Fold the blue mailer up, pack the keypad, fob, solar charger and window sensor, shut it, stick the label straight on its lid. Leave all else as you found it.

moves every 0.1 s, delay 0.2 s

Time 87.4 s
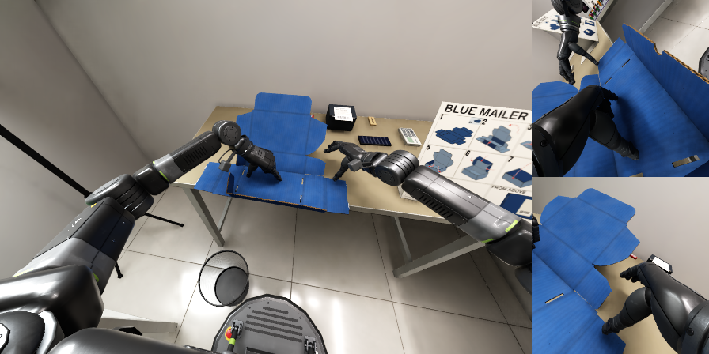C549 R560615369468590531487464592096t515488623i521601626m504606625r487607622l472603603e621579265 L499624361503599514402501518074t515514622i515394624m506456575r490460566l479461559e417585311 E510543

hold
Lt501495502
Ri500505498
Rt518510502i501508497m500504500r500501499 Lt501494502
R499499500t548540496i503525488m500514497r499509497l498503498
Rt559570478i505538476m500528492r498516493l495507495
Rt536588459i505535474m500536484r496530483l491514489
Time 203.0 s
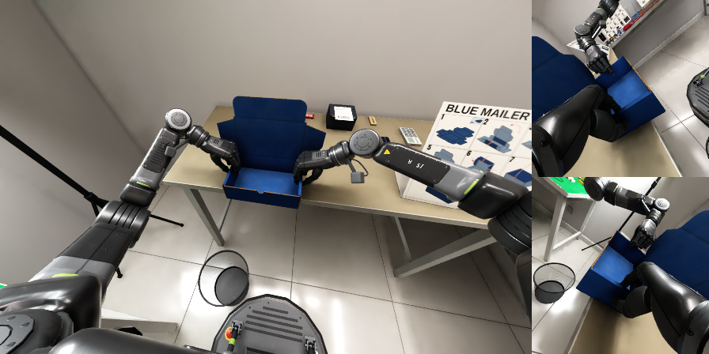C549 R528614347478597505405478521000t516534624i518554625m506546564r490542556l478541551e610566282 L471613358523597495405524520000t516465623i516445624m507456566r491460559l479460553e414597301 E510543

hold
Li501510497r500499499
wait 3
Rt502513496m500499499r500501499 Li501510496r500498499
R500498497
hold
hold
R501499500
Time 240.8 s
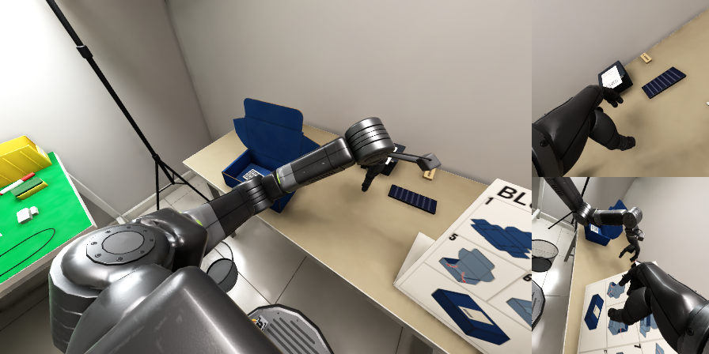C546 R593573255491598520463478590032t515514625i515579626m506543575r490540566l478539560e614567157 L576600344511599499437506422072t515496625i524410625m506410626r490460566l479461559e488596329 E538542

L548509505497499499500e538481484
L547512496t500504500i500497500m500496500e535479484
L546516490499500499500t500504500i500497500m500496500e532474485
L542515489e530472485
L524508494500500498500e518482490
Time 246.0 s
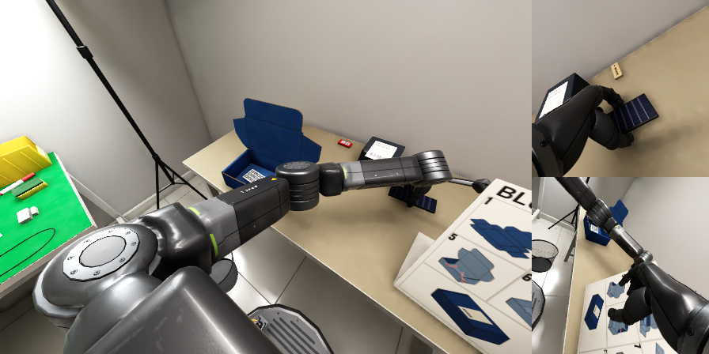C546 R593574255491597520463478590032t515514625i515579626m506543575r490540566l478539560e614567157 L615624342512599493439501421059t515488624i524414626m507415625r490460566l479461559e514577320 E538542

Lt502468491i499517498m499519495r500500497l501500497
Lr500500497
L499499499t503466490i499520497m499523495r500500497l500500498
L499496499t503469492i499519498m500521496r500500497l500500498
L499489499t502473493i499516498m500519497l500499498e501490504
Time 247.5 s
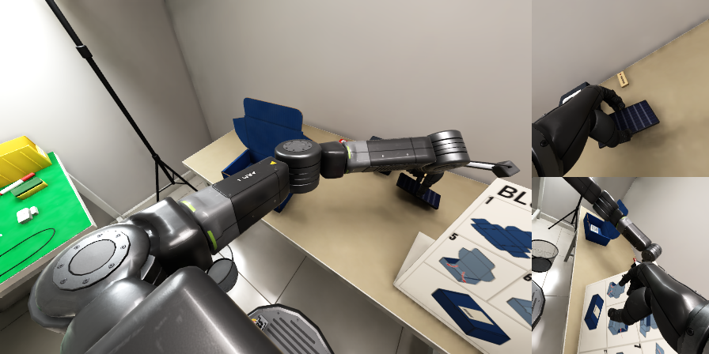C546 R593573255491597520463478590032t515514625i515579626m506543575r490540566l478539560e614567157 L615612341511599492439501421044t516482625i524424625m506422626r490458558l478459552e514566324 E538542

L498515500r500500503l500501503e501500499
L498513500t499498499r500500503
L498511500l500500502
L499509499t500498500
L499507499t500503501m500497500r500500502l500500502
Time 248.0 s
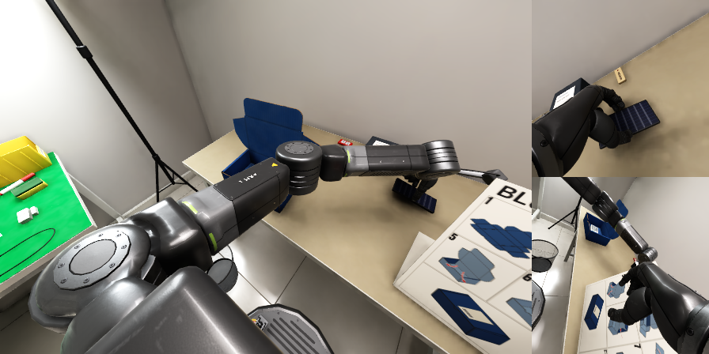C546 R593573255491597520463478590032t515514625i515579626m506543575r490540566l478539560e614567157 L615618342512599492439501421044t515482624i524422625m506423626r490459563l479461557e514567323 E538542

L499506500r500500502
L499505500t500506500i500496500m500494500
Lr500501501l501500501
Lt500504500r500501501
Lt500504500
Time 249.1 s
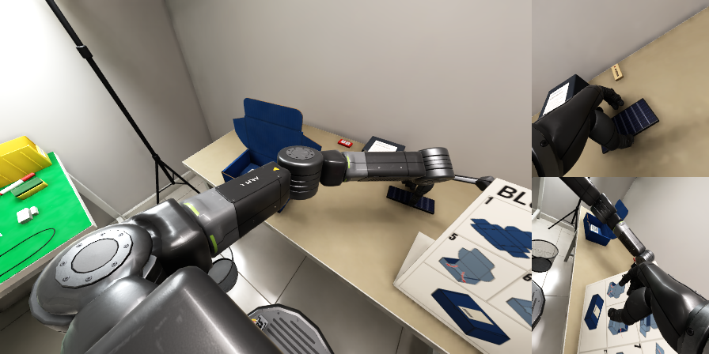C546 R593573255491597520463478590032t515514625i515579626m506543575r490540566l478539560e614567157 L615622341511599492439501421062t515493624i524416625m506416625r490460566l479461559e515569322 E538542

Lt500501500
Li500499500m500499500
Lt500503500i500496500m500496500
hold
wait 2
Lt500503500i500497500m500497500
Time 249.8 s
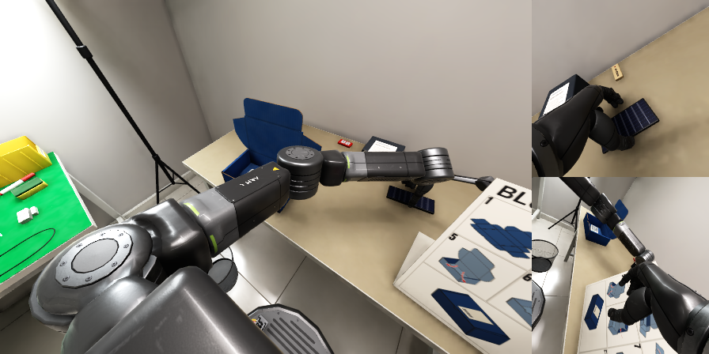C546 R593573255491597520463478590032t515514625i515579626m506543575r490540566l478539560e614567157 L615622341512599492439501421070t515496624i524410625m506410625r490460566l479461559e514569322 E538542

hold
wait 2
L498500500501500501500
L499502500502500503500
L500504499503500504500
L500505498504500504500
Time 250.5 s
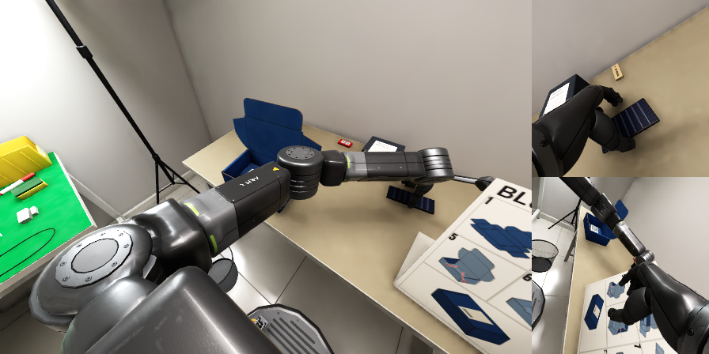C546 R593573255491597520463478590032t515514625i515579626m506543575r490540566l478539560e614567157 L615622341511599493439501421077t515499624i524407625m507407625r490460566l479461559e515569322 E538542

L499503499503500503500
L498502500
L498502500500500501500
hold
Lt500501500
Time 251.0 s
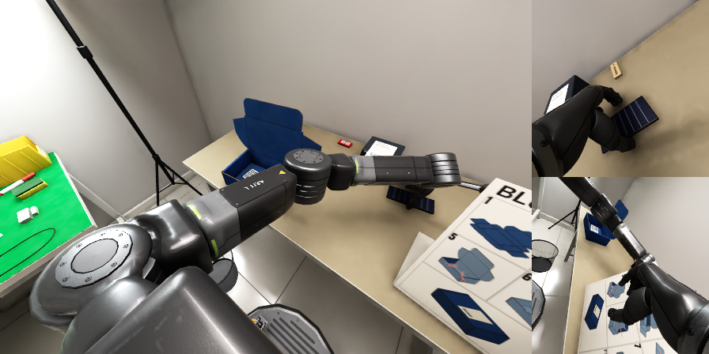C546 R593573255491597520463478590032t515514625i515579626m506543575r490540566l478539560e614567157 L615624342505600498439502421077t515499624i524407625m507407625r490460566l479461559e518569319 E538542

Lt500496500i500502500m500502500
Lt501487500i500506500m500506500r500499498l500500498
Lt501478500i499510501m499511500r500500497
Lt501476499i499511500m499513499l500500497
Lt501484499m500509500r500500497
Lt501490499i500503500m500503500
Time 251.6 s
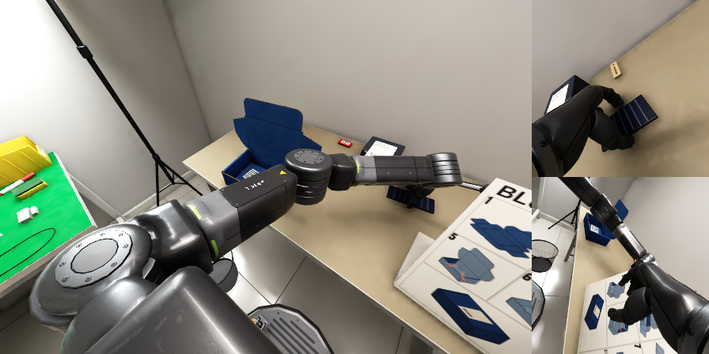C546 R593573255491597520463478590032t515514625i515579626m506543575r490540566l478539560e614567157 L615624341505600498439501421062t515491625i523415626m506413625r490460564l479461558e518569319 E538542

L498502501t500497500i501500500m500499501r500500501l501500501
Lt500504500i501497500m500496501l500500502
Lt500506500i500496500m500495501r500499503
Lt500507500m500494501r500500502l500500502
Lt500508500r500500502
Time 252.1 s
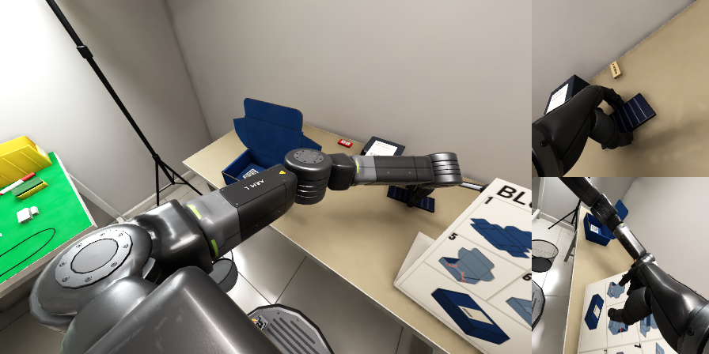C546 R593573255491597520463478590032t515514625i515579626m506543575r490540566l478539560e614567157 L615624341505600497439501421057t515488624i524415626m506417625r490460564l479461558e518569319 E538542

Lt500508500m500494501
Lm500493501
Lt500498500i500503500m500499501
Lt500489500m500504500r500500499
Lt501475498i500509500m500511499r500500497l500500498
Lt502463493i499515498m500517496
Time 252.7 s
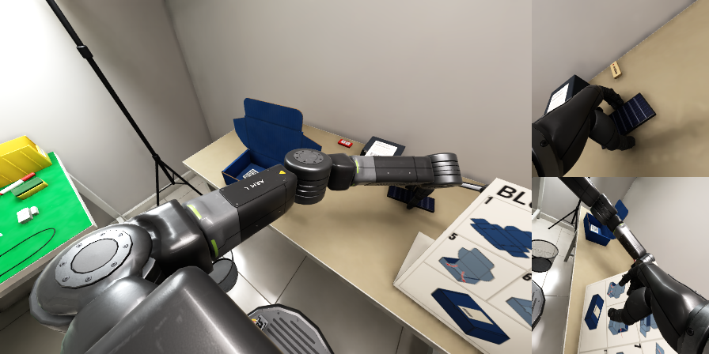C546 R593573255491597520463478590032t515514625i515579626m506543575r490540566l478539560e614567157 L615624341505600498439501421067t515496624i523413626m506416625r490460566l479461559e518569319 E538542

L498502500t503462491i499516498m500518496r500500497l501500497
Lt502469493r500500497
Lt501478496i499510499m500513498l501499498
Lt501487498i500506499m500509499r500500497l500500498
Lt500488499i500505500m500508500l500500498
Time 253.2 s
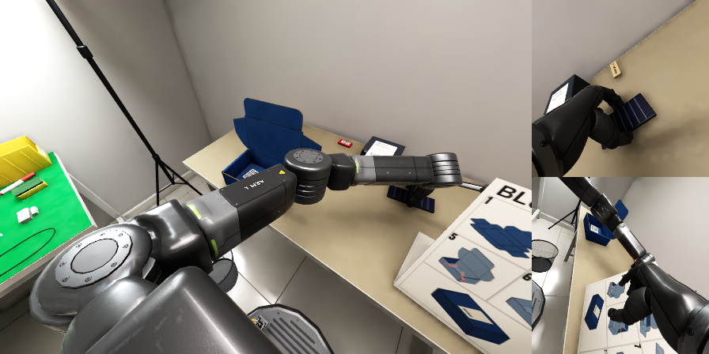C546 R593573255491597520463478590032t515514625i515579626m506543575r490540566l478539560e614567157 L615624341504600497439501421052t515486624i523418625m506420625r490460561l479461556e518569319 E538542

Lr500499497l500500498
Lt501485499m499508499r500499497l500499498
L498501499t501481497i499507499m499509498l500499498
L498499500t501479497i499508499m500510498r499499498l500499498
L498494500m500511498
L498487500t501479497i500509499m500512498r500499499l500499499
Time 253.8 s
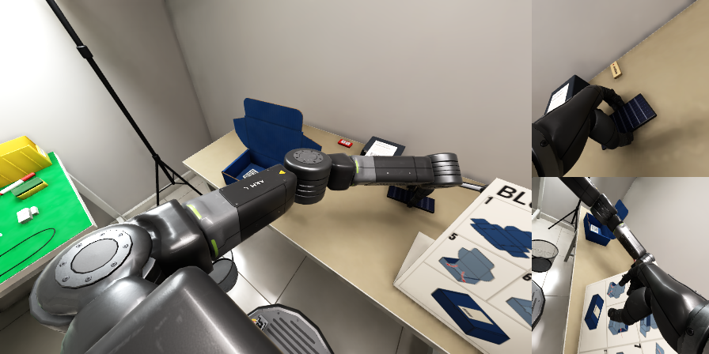C546 R593573255491597520463478590032t515514625i515579626m506543575r490540566l478539560e614567157 L615624341505600498439501421053t515488624i524419626m506420625r490459557l479459552e518569319 E538542

L499479499r500498499
L498473499
L498472500i499508499
L499481500
Lt502481497m499511497
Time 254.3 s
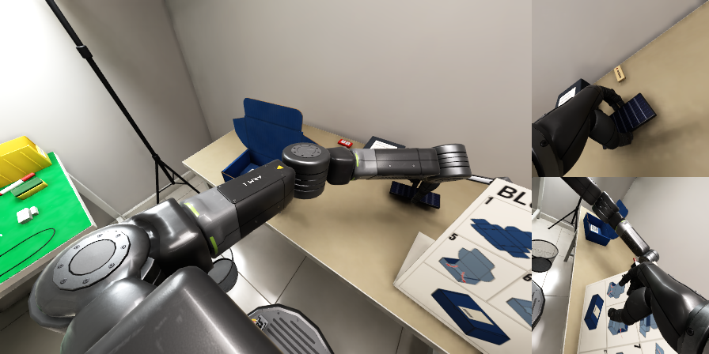C546 R593573255491597520463478590032t515514625i515579626m506543575r490540566l478539560e614567157 L614617341505600498439501421053t515487624i524419625m507420625r490457555l478458551e517565321 E538542

hold
hold
L480490508500500499500t501480497e481495520
L461482516499500498500e461492538
L452479521498500498500
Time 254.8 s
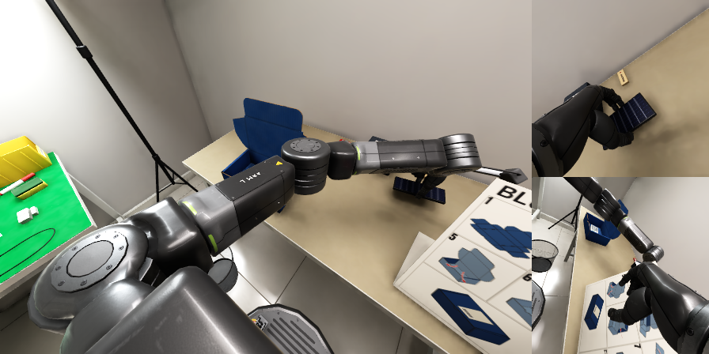C546 R593573255491597520463478590032t515514625i515579626m506543575r490540566l478539560e614567157 L614612341505600498439501421053t516488624i523419625m506421625r490457555l478458551e517563321 E538542

L452480517498500498500
L452482505500500498500
L451485491501501499500
L451487484502502499500t500479497e457496518
L451487482502502499500e458495515
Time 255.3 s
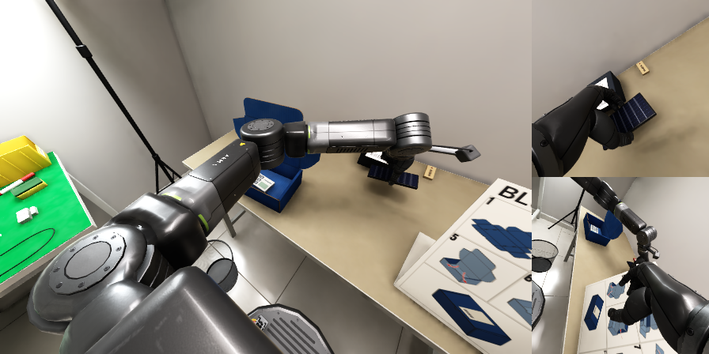C546 R593573255491597520463478590032t515514625i515579626m506543575r490540566l478539560e614567156 L592603348509600497439503420053t516488624i523419625m506421625r490457555l478458551e494561339 E538542

L451490478502502499500e461497511
L453492474502503499500e465498508
L455493472502504500500e467498506
L455494473501504500500e468498504
L453494480501503500500e464497503
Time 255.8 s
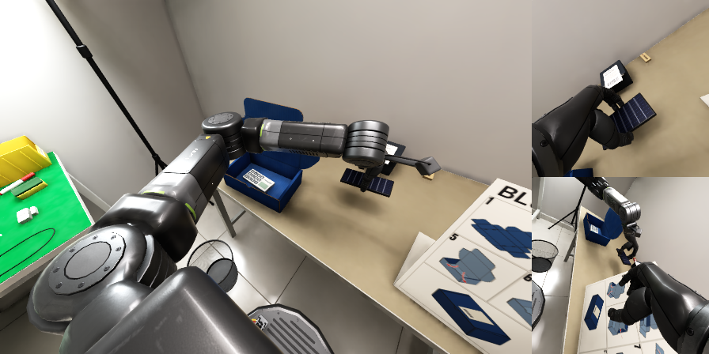C546 R593573255491597520463478590032t515514625i515579626m506543575r490540566l478539560e614567156 L567597337512599501436508423053t516488624i523419625m506421625r490457555l478458551e471559347 E538542

L452495489501502500500e459497501
L451496502501502501500e448496499
L450497512500502501500t499480497
L449497517500502501500
L450496518
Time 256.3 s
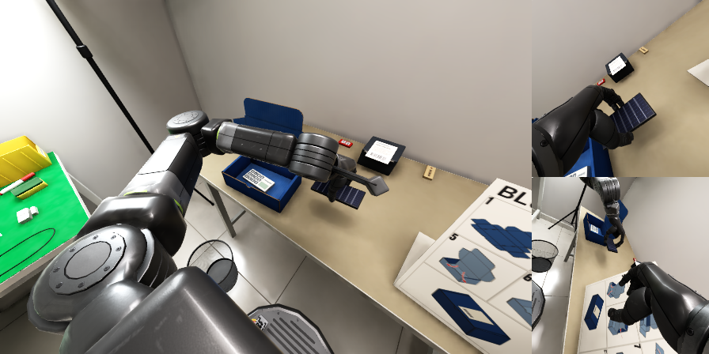C546 R593573255491597520463478590032t515514625i515579626m506543575r490540566l478539560e614567157 L545595329512599504433511427053t516488624i523419625m506421625r490457555l478458551e450558348 E538542

L452497520500501501500
L454498523499501502500
L457500528498501502500
L460502532498501502500
L460503534498501503500
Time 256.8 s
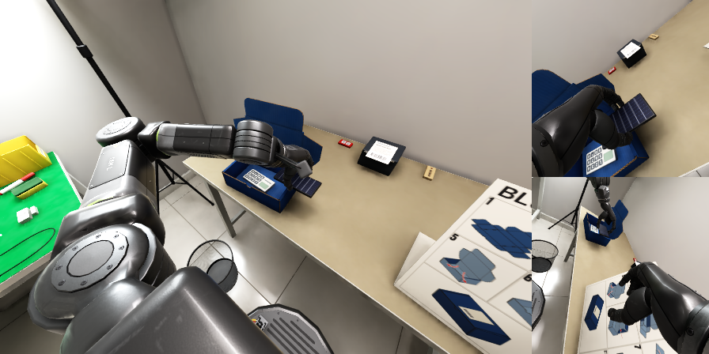C546 R593573255491597520463478590032t515514625i515579626m506543575r490540566l478539560e614568157 L517594341510599503431510429053t514487624i523419625m506420625r490457555l478458551e417556338 E538542

L461503534498501502500t502480497
L463508534498501502500
L467514532498501502500
L476522527498501502500
L484529520
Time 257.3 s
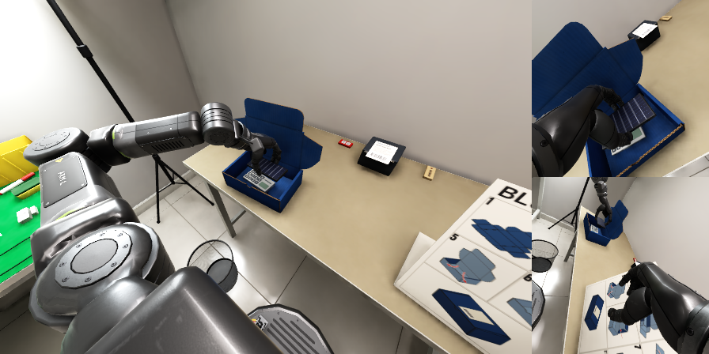C546 R593573255491597520463478590032t515514625i515579626m506543575r490540566l478539560e615567157 L495597359507600499429504430053t515487624i523419625m506420625r490457555l478458551e398552323 E538542

L492534511
L498533503500500501500
L500526500
L501518500
L501512500
